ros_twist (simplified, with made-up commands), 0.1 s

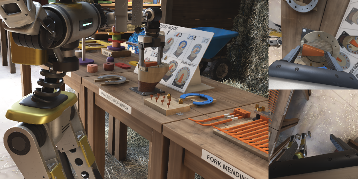R 352 -381 383, 0 0 -100, 0 -100 0, 110. L 252 405 131, 0 1 -100, 69 72 0, 85. Base. Camera 519 -1034 452, -22 93 -29, 97 24 4

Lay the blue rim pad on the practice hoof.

right_twist: {linear: {x: 0.000, y: 0.000, z: 0.000}, angular: {x: 0.00, y: 0.00, z: 0.00}}
right_gripper: {position: 0.110}
left_twist: {linear: {x: -0.002, y: -0.002, z: 0.040}, angular: {x: 0.00, y: 0.00, z: 0.00}}
left_gripper: {position: 0.085}
cmd_vel: {linear: {x: 0.000, y: 0.000}, angular: {z: 0.00}}
